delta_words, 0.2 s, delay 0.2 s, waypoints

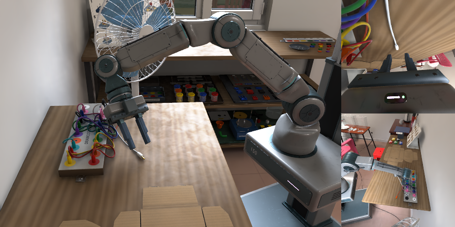R -74 501 708, 41 71 -57, 81 0 58, 36. Camera 545, 1 50 87, 100 -2 0

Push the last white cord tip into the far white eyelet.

R left 2 down 20 near 1 tipaway 0 close 18
